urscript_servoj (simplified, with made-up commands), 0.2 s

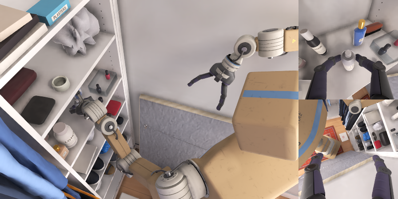R joints 152 19 -108 109 -34 48 -172, 280 -11 1393, 2 43 -90, 92 36 19, 126, tips 0 -74 146, 0 74 147. L joints 40 13 12 103 5 -91 87, 575 468 1250, 75 26 -61, 32 -95 0, 30, tips 0 24 145, 0 -23 147. Torso joints 681. Camera -61 409 2033, 53 -26 -81, -44 -90 0
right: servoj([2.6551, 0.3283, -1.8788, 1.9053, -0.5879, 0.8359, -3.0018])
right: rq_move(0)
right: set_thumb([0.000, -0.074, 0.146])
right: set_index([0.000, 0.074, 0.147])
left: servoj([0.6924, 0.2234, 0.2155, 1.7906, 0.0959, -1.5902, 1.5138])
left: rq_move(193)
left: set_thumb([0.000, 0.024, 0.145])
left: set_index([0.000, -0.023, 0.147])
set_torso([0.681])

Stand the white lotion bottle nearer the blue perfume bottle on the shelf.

left: servoj([0.6814, 0.2201, 0.2176, 1.7924, 0.0973, -1.5814, 1.5124])
left: rq_move(223)
left: set_thumb([0.000, 0.007, 0.139])
left: set_index([0.000, 0.004, 0.136])
